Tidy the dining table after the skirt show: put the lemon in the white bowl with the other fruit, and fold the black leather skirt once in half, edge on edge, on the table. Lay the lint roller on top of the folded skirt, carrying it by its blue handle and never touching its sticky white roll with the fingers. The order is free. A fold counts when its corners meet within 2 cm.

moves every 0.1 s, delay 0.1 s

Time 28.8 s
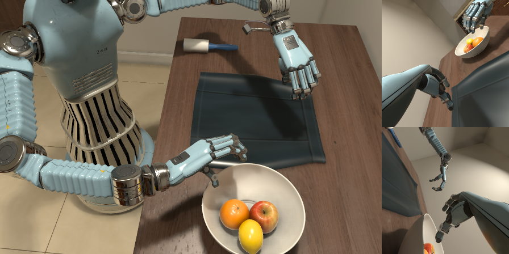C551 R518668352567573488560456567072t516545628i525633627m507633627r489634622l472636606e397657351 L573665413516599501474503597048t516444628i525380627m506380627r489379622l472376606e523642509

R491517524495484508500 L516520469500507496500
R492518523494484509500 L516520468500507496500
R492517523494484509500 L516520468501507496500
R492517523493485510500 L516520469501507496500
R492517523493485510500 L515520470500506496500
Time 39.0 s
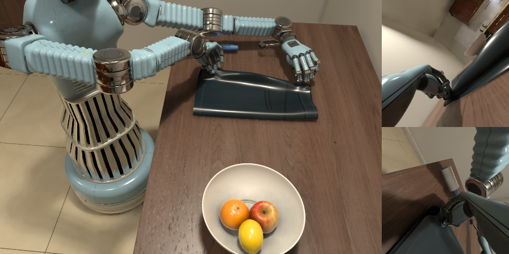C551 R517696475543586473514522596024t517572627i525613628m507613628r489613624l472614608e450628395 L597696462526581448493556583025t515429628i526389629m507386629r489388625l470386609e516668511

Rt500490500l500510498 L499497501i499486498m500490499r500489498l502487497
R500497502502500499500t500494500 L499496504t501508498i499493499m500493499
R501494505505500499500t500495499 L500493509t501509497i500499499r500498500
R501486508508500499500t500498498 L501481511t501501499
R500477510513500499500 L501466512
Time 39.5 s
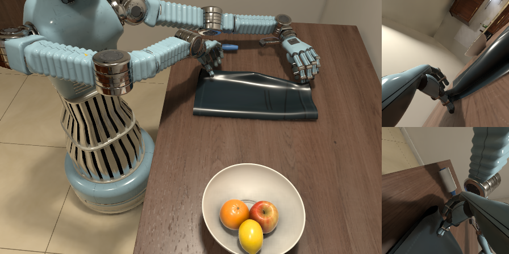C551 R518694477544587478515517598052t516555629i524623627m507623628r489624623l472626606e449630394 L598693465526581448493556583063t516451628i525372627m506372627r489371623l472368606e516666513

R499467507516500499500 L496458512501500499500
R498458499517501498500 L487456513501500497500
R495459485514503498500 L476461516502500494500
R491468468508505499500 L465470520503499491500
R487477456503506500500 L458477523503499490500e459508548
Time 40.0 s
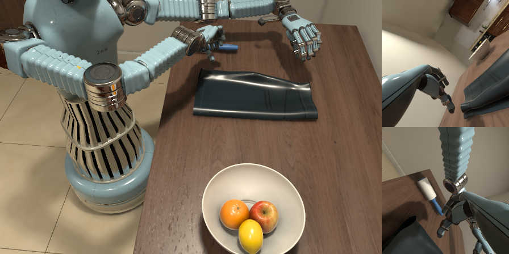C551 R516674476547588500518490598052t516555628i524624627m507623627r489624623l472627606e442631380 L591672473531581451496553585062t516450628i525372627m506372627r489371623l472368606e505666533

R486482452501506500500 L456480525503500490500
R486484452500507501500 L456483525504500490500
R487485451500507501500 L457486526505500491500
R487485451500507501500 L456490527507500492500e459502526
R486487450499507501500 L455496527508500492500e458501524
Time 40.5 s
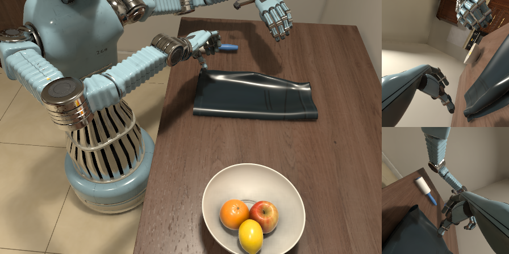C551 R509665450547588497530488595052t516555628i524624627m507623627r489624623l472627606e424626362 L568662487547578459503545589062t516450628i525372627m506372627r489371623l472368606e482669552

R486488451499507500500 L455502527509500493500e457502520
R486490450499507501500 L456507526510500494500e457503516
R486491450500507501500 L457511526510500495500e456502513
R486492450500507501500 L458516525511500496500
R487493449499508501500 L459519524512500497500
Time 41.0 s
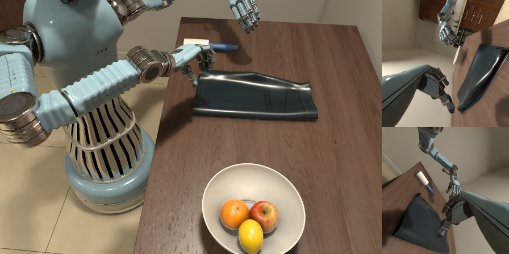C551 R502658423546588491542488590052t516555628i524624627m507623627r489624623l472627606e403626351 L545665502558578474507527596062t516450628i525372627m506372627r489371623l472368606e457670561

R487495449499508501500 L460520524512500497500
R486496449499507500500 L463519523511500498500
R486497449500507500500 L467517520510500498500
R487499449500508501500 L477513514507500499500
R487499451499508501500 L489506507503500500500e487498500
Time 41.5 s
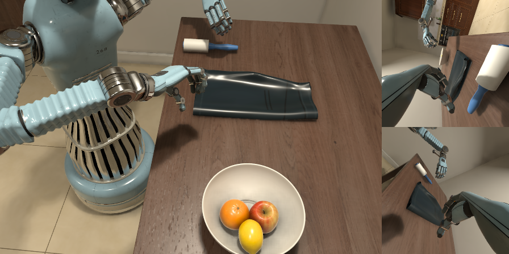C551 R494656394544588484554488583052t516555628i524624627m507623627r489624623l472627606e384628346 L525675515563577491507506600062t516450628i525372627m506372627r489371623l472368606e437671561

R489499456499507501500 Le496495502
R490499462500505501500
R491499467500505500500
R493500473500504500500 L500500500
R495499482500503500500
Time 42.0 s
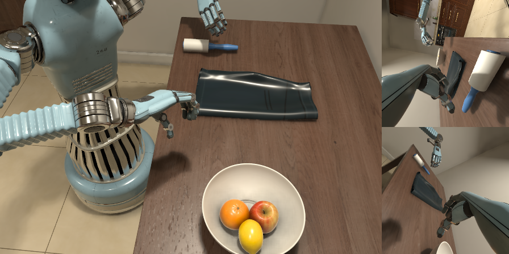C551 R488655373542589479563488577052t516555628i524624627m507623627r489624623l472627606e374630346 L524676516562578492507505600062t516450628i525372627m506372627r489371623l472368606e436670561

R498500492
hold
hold
L504513499t500495500i500505500m500505500r500505500l500505500
L509527498
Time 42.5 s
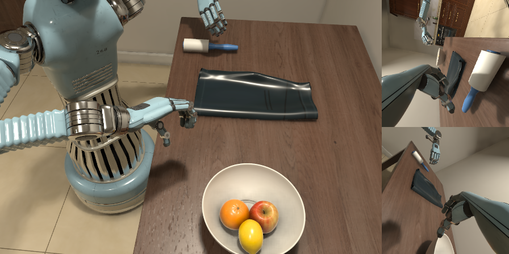C551 R487655369541589479564488576052t516555628i524624627m507623627r489624623l472627606e374630346 L524676516562578492507505600062t516450628i525372627m506372627r489371623l472368606e436671561

L511532497t500495500i500504500m500505500r500505500l500505500
L510531497t500498500m500501500
L509528497501501500500t500496500i500504500m500501500
L508524498t500499500i500501500
L506520498500500500500
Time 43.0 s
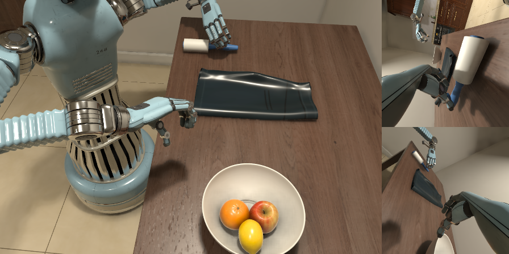C551 R487655369541589479564488575052t516555628i524624627m507623627r489624623l472627606e374630346 L530693514562578492508504600049t517444628i525379627m506377627r489377623l472374606e439679556

L504516498
L503509499
hold
hold
hold
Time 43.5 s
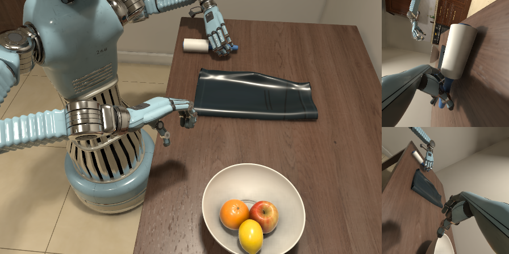C551 R487655369541589479564488575052t516555628i524624627m507623627r489624623l472627606e374630346 L532699513562578491508505600049t517444628i525378627m506378627r489377623l472374606e440682555

hold
Lt500496500i500505501m500505500r500505500l500505500
hold
Lt500496499i500505500m500505500r500505500l500505500
Lt500497499i500505500m500505500r500505500l500505500
Lt500496500i500505500m500505500r500505500l500505500
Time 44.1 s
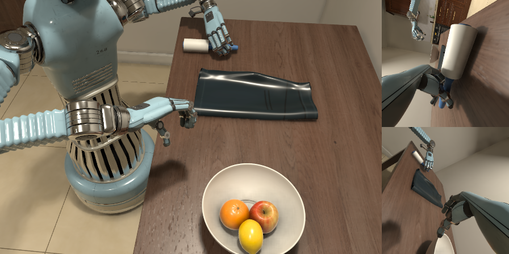C551 R487655369541589479564488575052t516555628i524624627m507623627r489624623l472627606e374630346 L532699513562578492508505600038t517439627i525385628m506384628r489383623l472381606e440682555

Lt499495500i500505500m500505500r500505500l500505500
Lt499495500i500505500m500505500r500505500l500505500
Lt500497499i500505500m500505500r500505500l500505500
Lt500494501i500505500m500505500r500505500l500505500
Lt500496501i500505500m500500499r500505500l500505500
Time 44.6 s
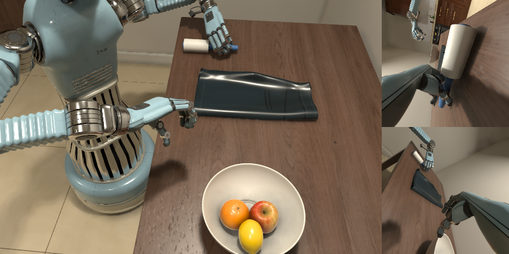C551 R487655369541589479564488576052t516555628i524624627m507623627r489624623l472627606e374630346 L532699513562578492508505600025t516433627i525393628m506391628r489391623l472389606e440682555

Lt500498500i500505499r500505500l500505500
Li500505499r500505500l500505500
Lt500499500i500500499
Lt500493499i499503499m500502500
Lt501487497i499506498m500504499r500502499
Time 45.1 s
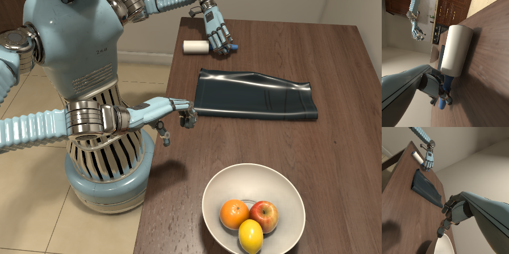C551 R487655369541589479564488576052t516555628i524624627m507623627r489624623l472627606e374630346 L532699513562578492508505600019t516429628i525397627m506390627r489397623l472396606e440682555

Lt501484495i499510498m500506499r500503499
hold
Lt501487495i499510498m500505499
Lt501488494m500506499l500501500
Lt500492495i499506498m500505499
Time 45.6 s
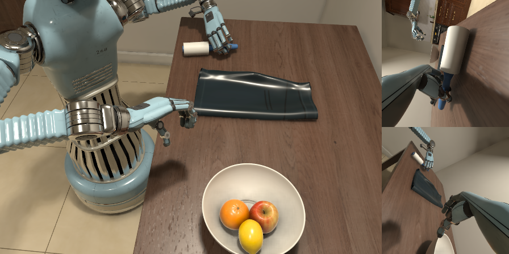C551 R487655369541589479564488575052t516555628i524624627m507623627r489624623l472627606e374630346 L532699513562578492508505600013t517425627i525399627m506392627r489397622l472396606e439682555

Lt500493497m500504500
Lt500493497
L500493498i499505499
L502479494t500490496i499507499m500506499l500503500
L505466489500501500500
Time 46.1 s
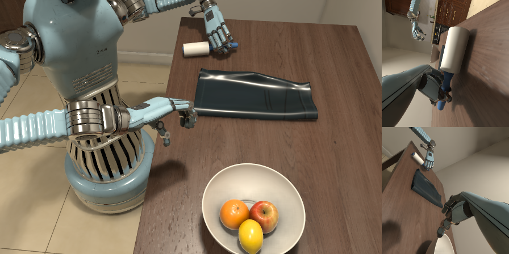C551 R487655369541589479564488576052t516555628i524624627m507623627r489624623l472627606e374630346 L532695512562578492508505600013t516426626i525400628m507392627r489397622l472397606e441680556

L506459484t500489496i499508498m500506499
L509459477500501500500t501488495i498509497m500507498
L513466469500501500500t501486495i498509497
L516477462499502500500t501486494e533487503
L518489457499502500500i499509497e534491499
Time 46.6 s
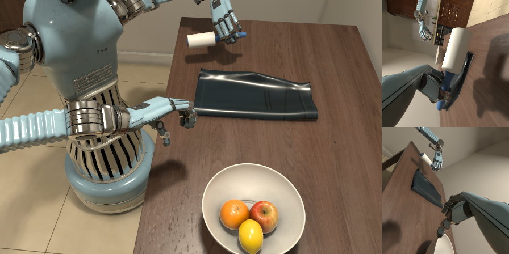C551 R487655369541589479565488575052t516555628i524624627m507623627r489624623l472627606e374630346 L538676498562578490510504599012t516425626i525401628m507393627r489397622l472399606e455671560

L519498454
L519501453499502500500
L518501454
L519502454499502499500
L519502454500502499500
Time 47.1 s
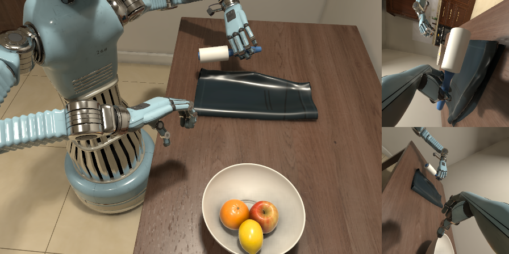C551 R487655369541588479565488575052t516555628i524624627m507623627r489624623l472627606e374630346 L549676472561578488513504599011t517425625i525402628m507393627r489397622l472399606e475669555

L519502454500502500500
L518504455e536489482
L517508457499501499500
L514515465499502499500
L509525479
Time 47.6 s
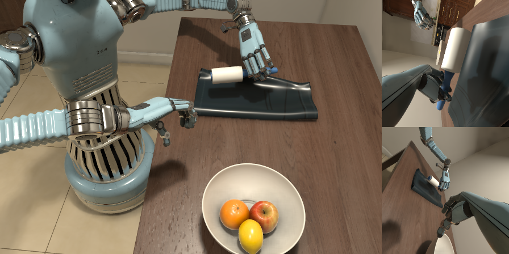C551 R487655369541589479565488575052t516555628i524624627m507623627r489624623l472627606e374629346 L559681448561578487516504599011t517425625i525402628m507393627r489397622l472399606e494664545

L504531490
L501530497t501488495m499508498r500504499
L499525500
L499518500
L499512500
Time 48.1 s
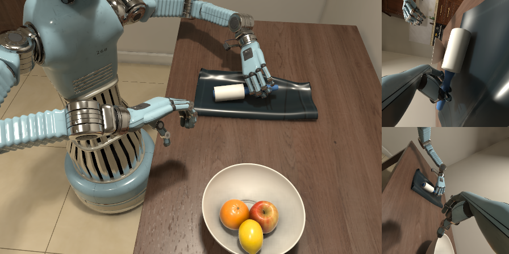C551 R487655369541589479564488576052t516555628i524624627m507623627r489624623l472627606e374630346 L560695446561578486517504599011t517425625i525402627m506393627r489397622l472399606e492671543

hold
hold
L500500500
hold
Lt500494498i499504498m500505499r500502500
Lt500499500i500501500m500501500r500501500
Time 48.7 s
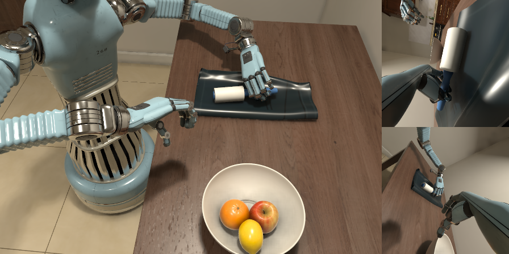C551 R487655369541589479564488575052t516555628i524624627m507623627r489624623l472627606e374630346 L560696446561578486517505598011t517425625i525402627m506393627r489398622l472399606e492672543

Lt500502500i500498500m500498500r500498500l500498500
Lt500503501i500496500m500496500r500495500l500495500
Lt500505501i501488499m500491500r500494501l500487500
Lt499518500i502476499m500483500r500485501l500483501
Lt499514501i500479499m500490500r500486500l501484500
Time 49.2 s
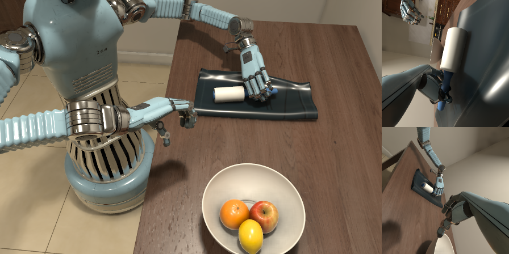C551 R487655369541589479565488575052t516555628i524624627m507623627r489624623l472627606e374630346 L560696446561578486517505598032t517434627i526388627m506382627r489389623l472386607e492672543

Lt499509501i498489500m500498500l500490499
Li498500500l500495499
Lt500501499
Lt500498498i500503500r500499500
hold
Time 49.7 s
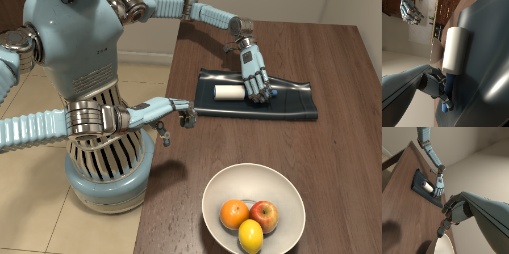C551 R487655369541589479565488575052t516555628i524624627m507623627r489624623l472627606e374630346 L560696446561578486517505598048t516444628i525379627m506380627r489379622l472376606e492672543

hold
hold
L499494501
L497482501
L496469502
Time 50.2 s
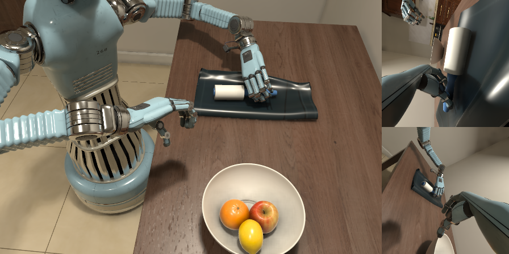C551 R487655369541589479564488576052t516555628i524624627m507623627r489624623l472627606e374630346 L559693446561578486517505598046t516442627i525380627m506380627r489379622l472376606e492670543

L498459503
L509463505
L529481509
L545498512
L551507513
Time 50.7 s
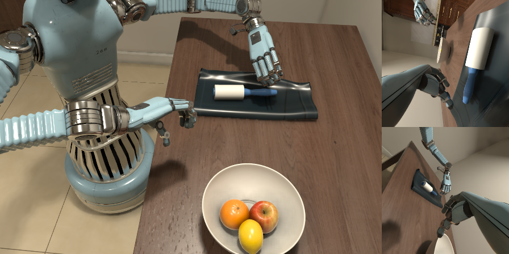C551 R487655369541589479564488575052t516555628i524624627m507623627r489624623l472627606e374630346 L570680450561578486517505598045t516442627i525380627m506380627r489379622l472376606e499664540

L550509513
L548509513
L544511512
L537516509
L527521506
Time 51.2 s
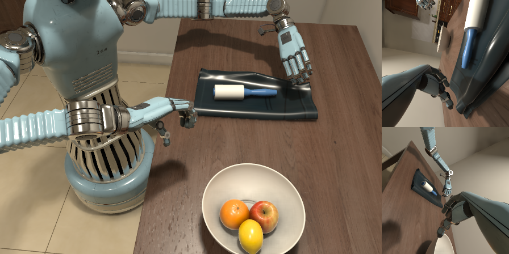C551 R487655369541588479565488575052t516555628i524624627m507623627r489624623l472627606e374630346 L595686456561578485518505598045t516442627i525380627m506380627r489379622l472376606e510664526

L513524503e504505490
L504524502
L500520501
L499514500
hold
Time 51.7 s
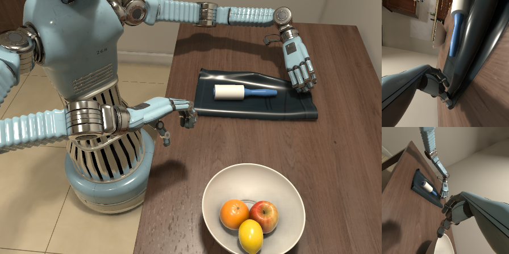C551 R487655369541589479564488575052t516555628i524624627m507623627r489624623l472627606e374630346 L599697457561578486517505598045t516442627i525380627m506380627r489379622l472376606e511668522

L500501500
hold
hold
Lt500496499i500504500m500503500r500504500l500504500
Lt500495499i500505500m500505500r500505500l500505500
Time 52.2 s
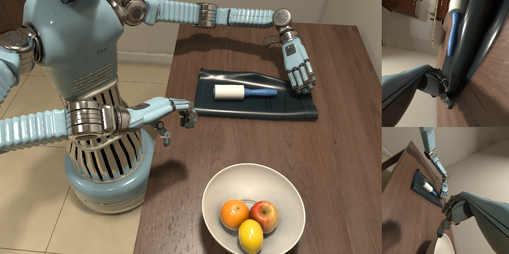C551 R487655369541589479564488576052t516555628i524624627m507623627r489624623l472627606e374630346 L599697457561578486517505598043t516440627i525381627m506380627r489380622l472377606e511668522

L500500501t500495499i500505500r500505500l500506500
Lt500495499i500505500m500505500r500505500l500506500
Lt500495501i500505500m500505500r500505500l500505500
Lt500495500i500505500m500505500r500505500l500505500
Lt500495499i500505500m500505500r500505500l500505500
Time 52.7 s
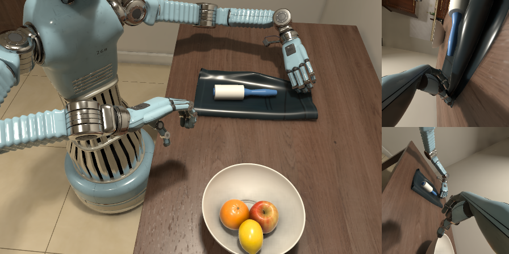C551 R487655369541589479564488575052t516555628i524624627m507623627r489624623l472627606e374630346 L599697457561578486517505598026t516431627i525389627m506389627r489388622l472386606e511668522

Lt500495499i500505500m501505500r500505500l500505500
Li500505500m501505500r500505500l500505500
Lt500498500i500505500m500505500r500505500l500505500
Li500505500m500505500r500505500l500505500
Li500505500m500505500r500505500l500505500
